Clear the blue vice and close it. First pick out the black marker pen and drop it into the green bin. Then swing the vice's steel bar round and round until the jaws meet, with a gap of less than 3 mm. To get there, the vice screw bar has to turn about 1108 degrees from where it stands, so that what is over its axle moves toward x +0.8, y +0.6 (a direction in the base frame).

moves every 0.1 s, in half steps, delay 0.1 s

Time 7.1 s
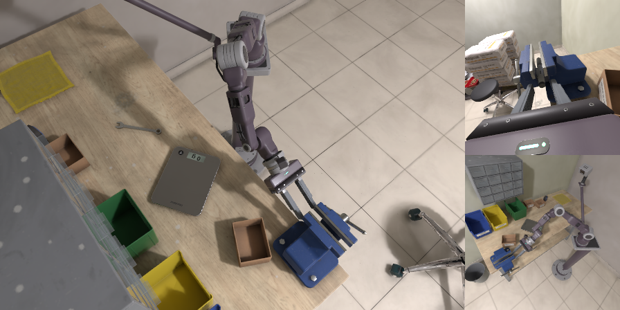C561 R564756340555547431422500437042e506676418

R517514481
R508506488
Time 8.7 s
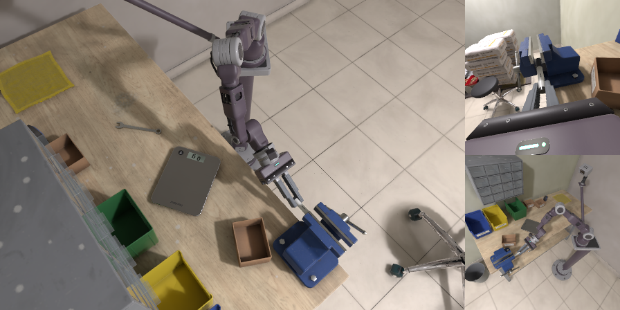C561 R554758351555547431422500438015e502673420

R428460575506508500500
R434430551510514501500
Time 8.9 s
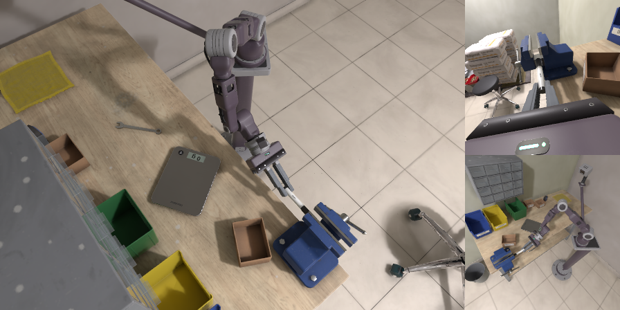C561 R547756359553548430421500439015e498669424

R445404526510518501500
R449390506504520512500
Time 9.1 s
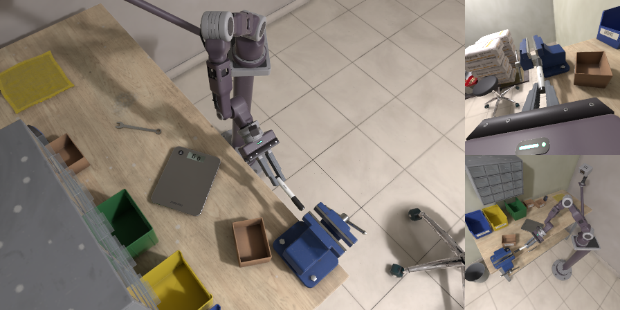C561 R541748364550550429418502443015e495661430

R445388500495522521500
R432394494491524527500
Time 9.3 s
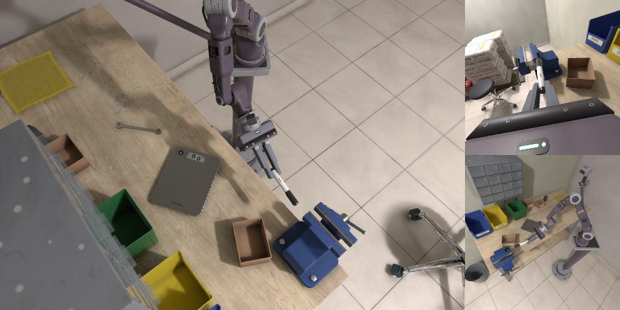C561 R536738364543553427414499449015e497651440

R417404489492528525500
R400428478495532520500e514464560
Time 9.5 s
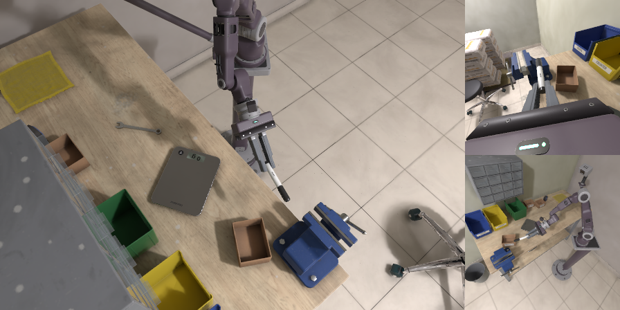C561 R529728364532554422411489456015e502643449

R385450471497538514500e500482536
R376476466501540509500
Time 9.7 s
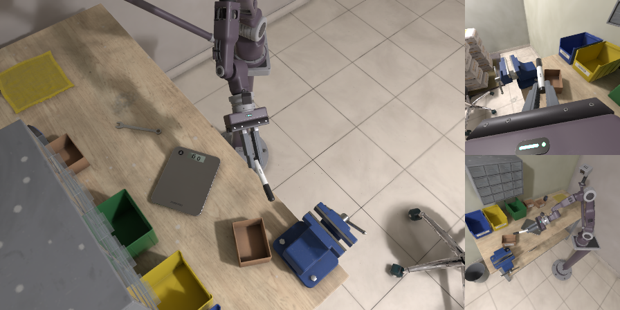C561 R520721362519555419407483466015e504639456

R374492466505540504500
R371502462506540500500
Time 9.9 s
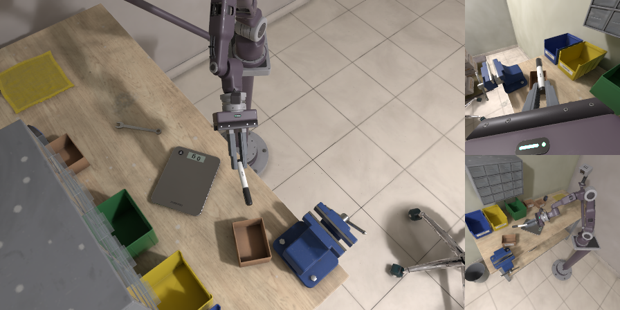C561 R508719358507556417404481479015e502639458

R373504463507540498500
R373506463506540496500
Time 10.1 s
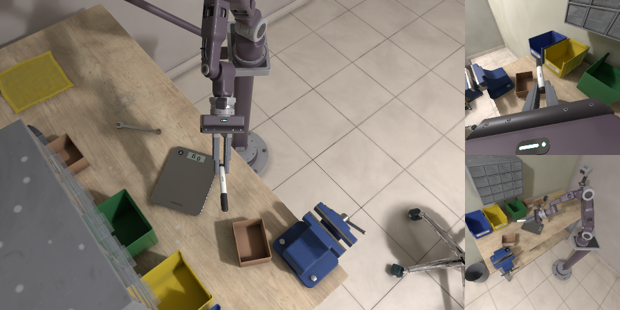C561 R495720355497558418402482491015e499641456

R374508466504540493500
R375514464503540491500
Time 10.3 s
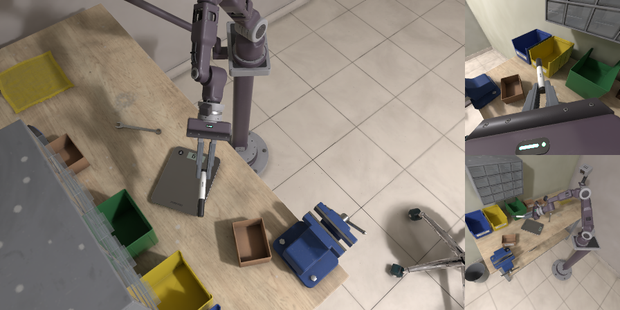C561 R483720352487560421401484504015e493644454

R375518464504540489500
R379526465503540486500
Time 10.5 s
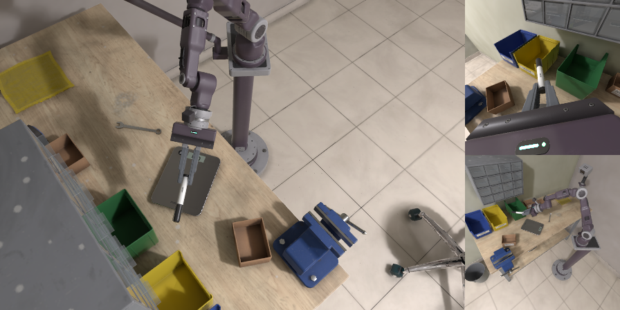C561 R471722348479562424402487517015e487647452

R380532468501540485500
R386540468501538484500
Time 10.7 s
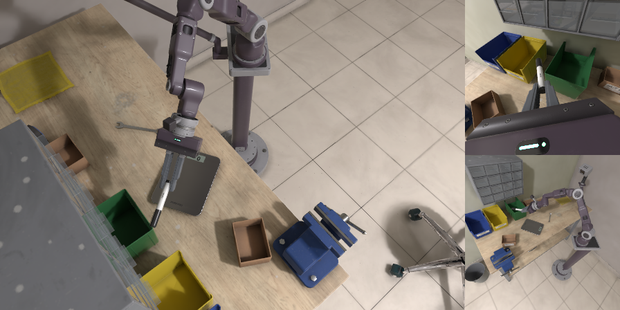C561 R460724345472564428405492529015e482653449

R388544468499538483500
R398548472498538482500
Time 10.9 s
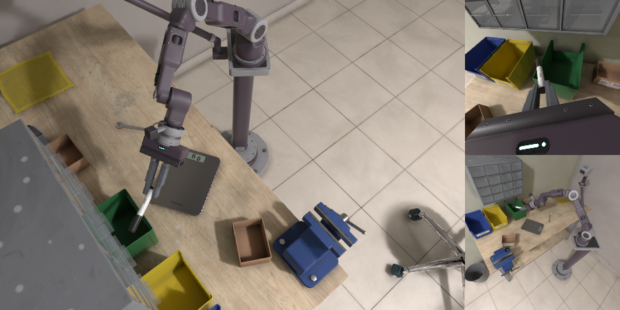C561 R449728342467566433409497541015e477659445

R405548474497536484500
R426542477496530486500
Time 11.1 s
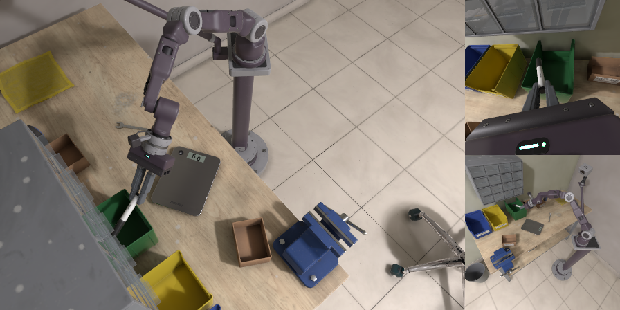C561 R439733339463568437415503553015e473666440

R446532484497522490500
R472520490498514495500
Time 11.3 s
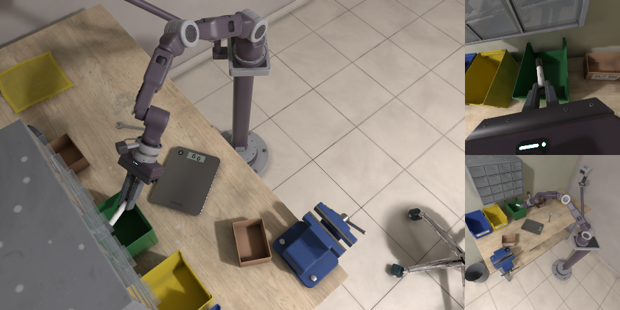C561 R432736337461569440421507560015e471674437

hold
R499502497
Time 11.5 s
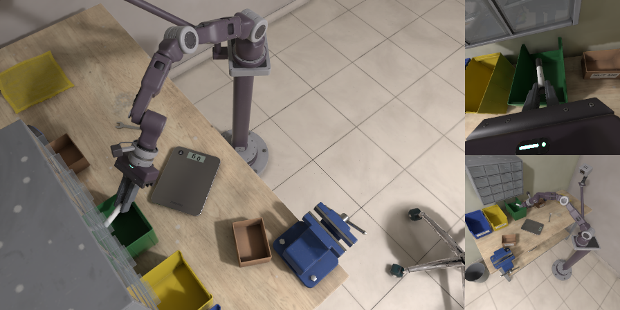C561 R429738337459570441423509564015e470677435

hold
hold
R490524486500498500500
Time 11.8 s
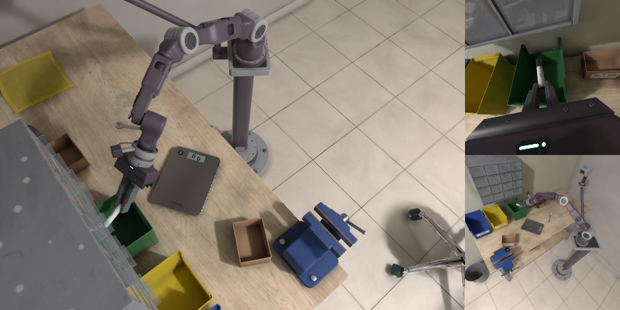C561 R429738337459570441423509564015e470678434

R480550472500496500500
R474562464500494500500
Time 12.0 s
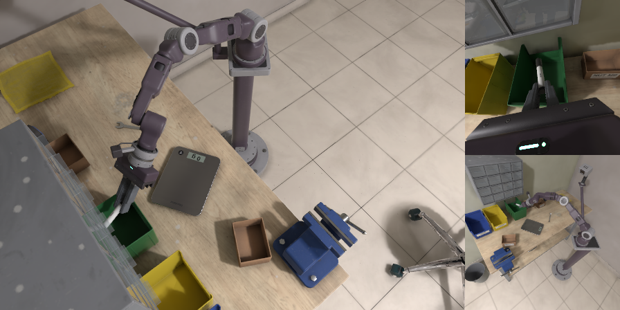C561 R429739336459570441423509563015e470679434

R477556469497494501521
R482538477
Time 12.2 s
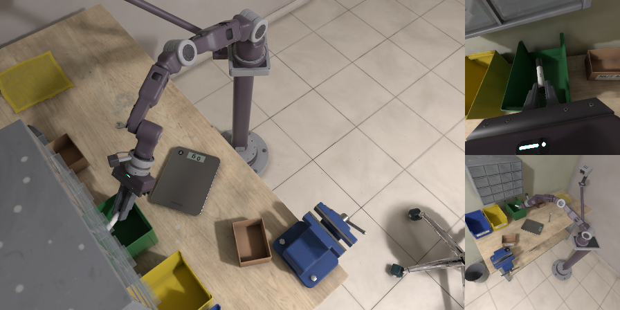C561 R426746332461570441422509562015e469688430

R490522486
hold
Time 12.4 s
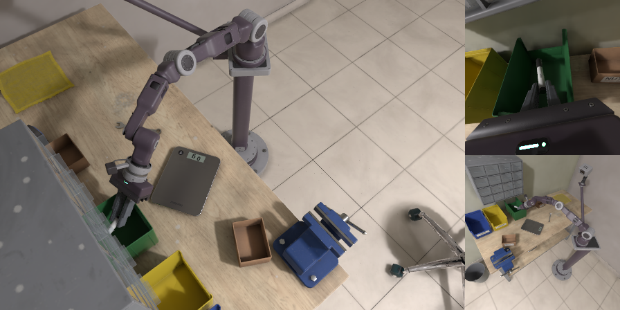C561 R424750330461570440421509561029e468694429

R499504497500500500500
hold
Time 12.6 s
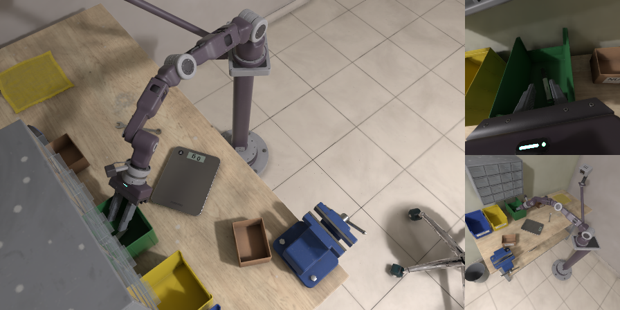C561 R424751329461569439421509561036e468696428

hold
hold
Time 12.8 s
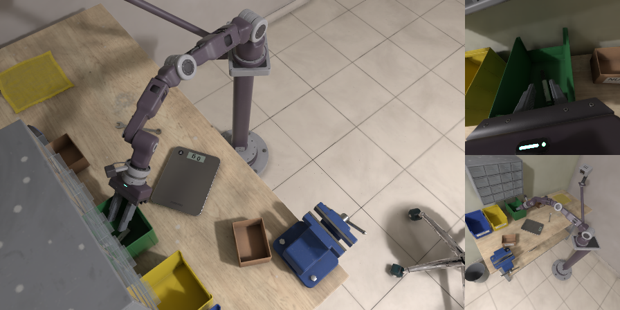C561 R424751329461569439421509561036e468697428

hold
hold
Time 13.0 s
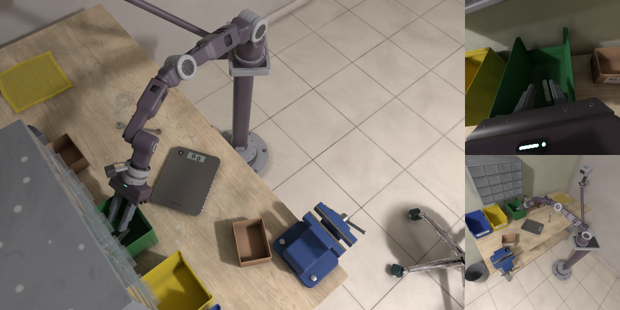C561 R424751329461569439421509561036e468696428

hold
hold
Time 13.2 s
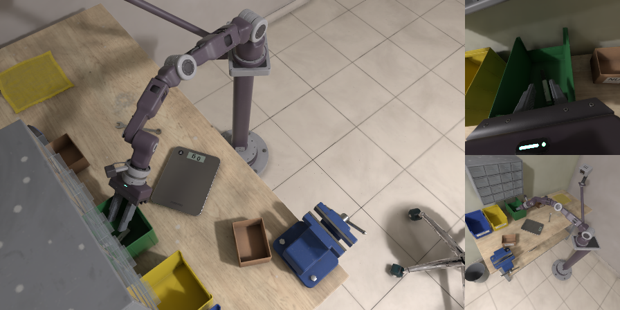C561 R424751329461569439421509561036e468696428

hold
hold
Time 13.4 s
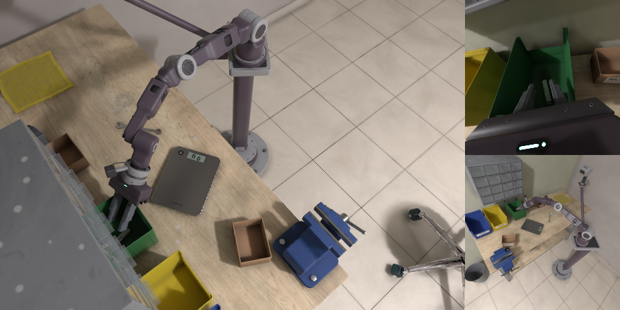C561 R424751329461569439421509561036e468696428

R509466511501498503500
R519430525502494505500
R539408534503486510500
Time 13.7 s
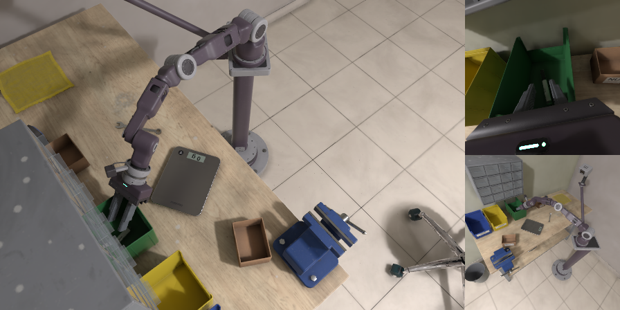C561 R424750330461569439421508560036e468695428

R560416535506480513497
R581438530509474518500
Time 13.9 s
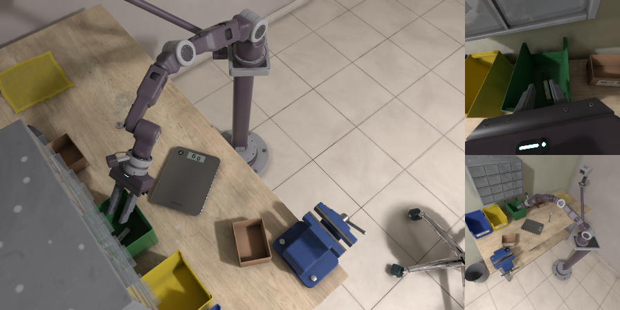C561 R427741333461569438418505557036e468684433

R595462524510470520500
R604486518509466522500
